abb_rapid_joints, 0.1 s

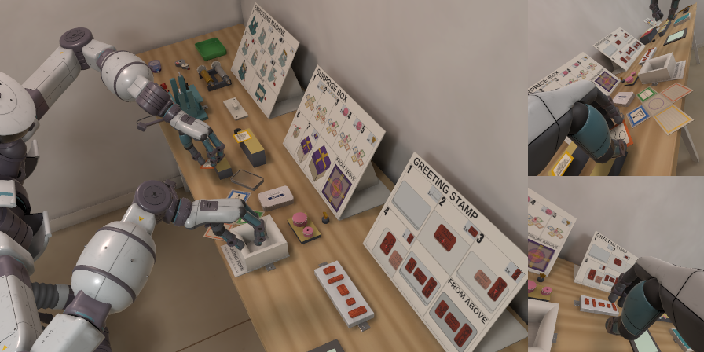R joints 142 89 -93 135 41 -79 73, 646 -460 1046, 38 -18 -91, 82 -38 42, 29, tips 20 28 153, 34 76 155, 9 77 156. L joints 137 51 -101 125 63 -41 44, 674 11 950, 16 -19 -97, -68 69 -24, 32, tips 21 -30 153, 33 -81 155, 9 -84 155. Torso joints 306. Camera 441 -1375 2011, 21 74 -64, 92 -37 -12
T_ROB_R: MoveAbsJ [141.6,89.3,-93.3,135.5,41.0,-78.6,73.0], vmax, fine, tool0;
T_ROB_R: g_MoveTo 28.5;
T_ROB_R: Set_thumb [19.9,27.6,153.3];
T_ROB_R: Set_index [33.6,75.9,154.9];
T_ROB_R: Set_middle [9.3,77.1,155.6];
T_ROB_L: MoveAbsJ [137.0,50.7,-100.7,125.5,63.2,-41.4,44.4], vmax, fine, tool0;
T_ROB_L: g_MoveTo 31.8;
T_ROB_L: Set_thumb [21.5,-30.1,153.1];
T_ROB_L: Set_index [33.4,-81.0,154.6];
T_ROB_L: Set_middle [9.3,-83.7,155.2];
Set_torso [306.3];

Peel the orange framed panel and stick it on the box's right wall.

T_ROB_R: MoveAbsJ [141.6,89.3,-93.1,135.4,41.2,-78.6,73.0], vmax, fine, tool0;
T_ROB_R: g_MoveTo 28.4;
T_ROB_R: Set_thumb [20.2,27.6,153.3];
T_ROB_R: Set_index [34.3,76.7,155.0];
T_ROB_R: Set_middle [9.7,77.4,155.9];
T_ROB_L: MoveAbsJ [138.5,46.8,-102.2,119.4,86.6,-34.4,17.0], vmax, fine, tool0;
T_ROB_L: g_MoveTo 16.8;
T_ROB_L: Set_thumb [21.4,-33.0,153.2];
T_ROB_L: Set_index [33.4,-80.6,154.5];
T_ROB_L: Set_middle [9.2,-81.4,154.5];
Set_torso [304.3];
